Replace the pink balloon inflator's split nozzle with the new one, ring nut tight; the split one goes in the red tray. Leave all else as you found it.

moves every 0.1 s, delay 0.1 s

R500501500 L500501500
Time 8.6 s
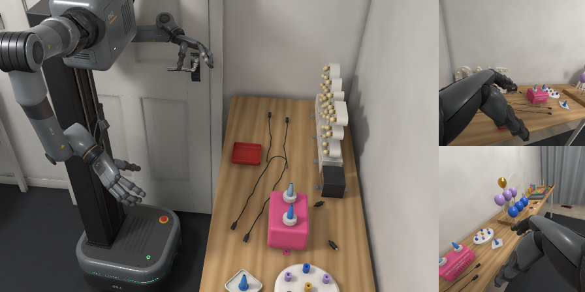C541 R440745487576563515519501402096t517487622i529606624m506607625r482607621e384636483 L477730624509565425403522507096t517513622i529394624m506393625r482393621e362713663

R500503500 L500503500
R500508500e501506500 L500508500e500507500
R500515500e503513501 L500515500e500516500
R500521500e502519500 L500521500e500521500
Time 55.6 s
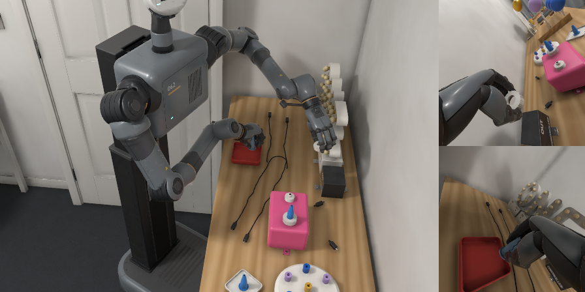C541 R533800597520597517572474564015t516530623i525562625m506560624r487555621e459761497 L591766553526595481472526592036t517479623i526425625m506427624r486432621e526723660

R497503509t503510497
Re504499499
hold
hold
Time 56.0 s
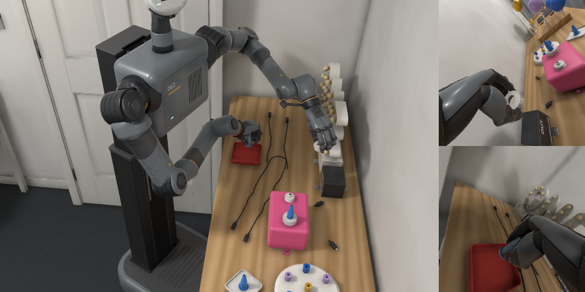C541 R531802603518597518570475567015t517530623i525562625m506560624r487555621e462761500 L591766553526595481472526592036t517479623i526425625m506427624r486432621e526723660

hold
hold
R500505500
R502509499
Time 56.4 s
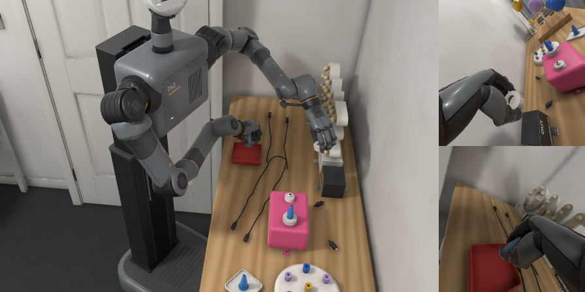C541 R531802603518597518570475567015t517530623i525562625m506560624r487555621e462761499 L591766553526595481472526592036t517479623i526425625m506427624r486432621e526723660

R504515499
R505519499500501499500
R503519499
R502517499t501510498
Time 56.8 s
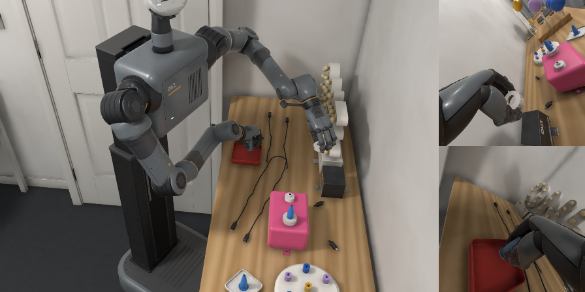C541 R533808602519597518570474566015t517530623i525562625m506560624r487555621e461761501 L592766553526595481472526592036t517479623i526425625m506427624r486432621e526723660

R501515499
R500512499
R499509500
R500506500t501508498i500495498
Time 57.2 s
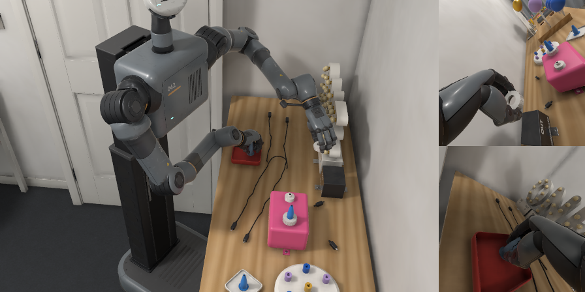C541 R533814602519597518570474566015t517530623i525562625m506560624r487555621e459762503 L591766553526595481472526592036t517479623i526425625m506427624r486432621e526723660

Rt500503500i500498500m500499500 Lt502478495
Rt500499500i500501500m500501500r500501500
Rt500498500i500501500m500502500r500502500
Rt500498500i500502500m500502500r500503500
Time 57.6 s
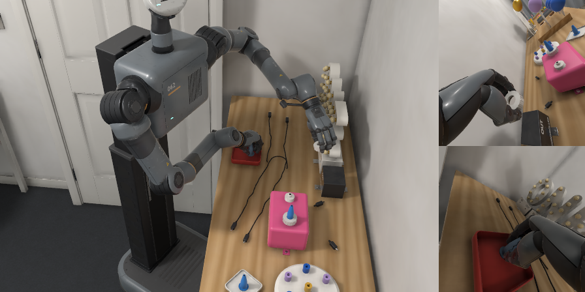C541 R533815602519597518570474566017t516529624i525563625m506561624r487556621e459762503 L591766553526595481472526592036t516479623i526425625m506427624r486432621e526723660

Rt500497500i500503500m500503500r500503500
Rt500495500i501506500m500507500r499507500
Rt500494500i501507500m500509500r499508499
Rr499509500 Lt504479495
Rr499509500
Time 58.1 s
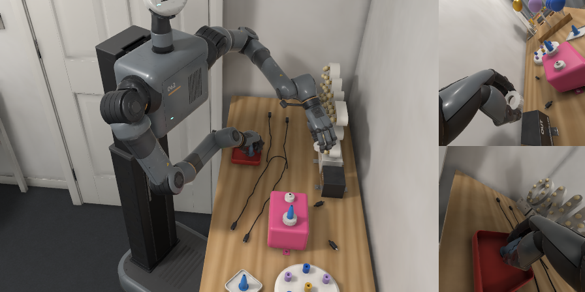C541 R533815602519597518570474566028t516524624i525568625m506568624r486563621e459762503 L591766553526595481472526592036t516479624i526425625m506427624r486432621e526723660

hold
hold
hold
Rt501500500
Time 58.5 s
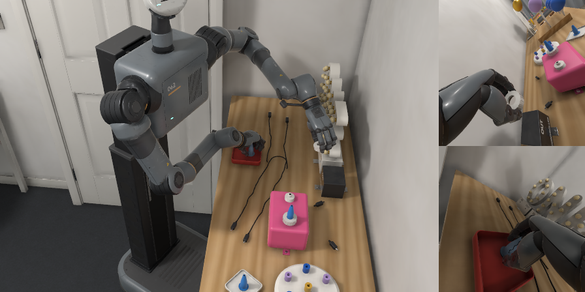C541 R533815602519597518570474566033t516522624i526571625m506572624r485571621e459762503 L591766553526595481472526592036t517479624i526425625m506427624r486432621e526723660

hold
hold
R500495500
R499488500
R500478500
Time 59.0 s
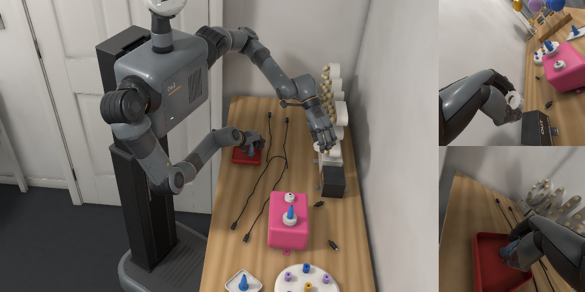C541 R533813602519597518570474566033t517522624i526571625m506572624r485572621e459762503 L591766553526595481472526592036t517479624i526425625m506427624r486432621e526723660

R500470499
R500468496500501501500e510494489
R499470492500503500500t500497500i500503500m500503500r500503500e506495488
R498478479500506499500t500493500i501508500m500508500r499508500e494499483
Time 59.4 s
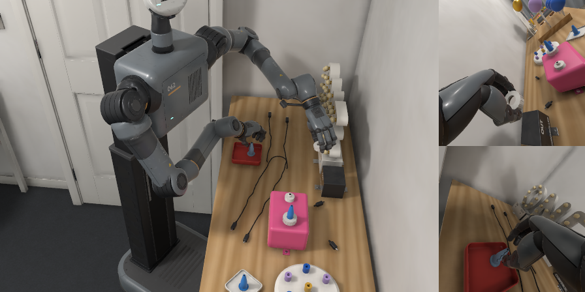C541 R533800601519597518571474565033t517522624i526571625m506572624r485572621e462761499 L591766553526595481472526592036t517479624i526425625m506427624r486432621e526723660

R496489465500509499500m500507500e482503478
R495496454500511499500e473505474 L499501499
R495500448500513499500e468504474
R494502447500514499500
